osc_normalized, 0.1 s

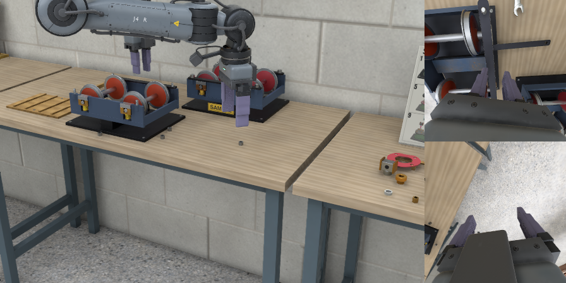R 160 -247 210, 0 0 -100, 0 -100 0, 94. L 49 414 153, 1 -1 -100, 86 51 0, 34. Base. Camera -217 -1363 638, 26 88 -39, 96 -28 0

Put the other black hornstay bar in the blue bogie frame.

[0.000, 0.000, 0.000, 0.000, 0.000, 0.000, -1.00, 0.009, 0.036, -0.007, -0.005, -0.004, -0.118, 0.28, 0.000, 0.000, 0.000]
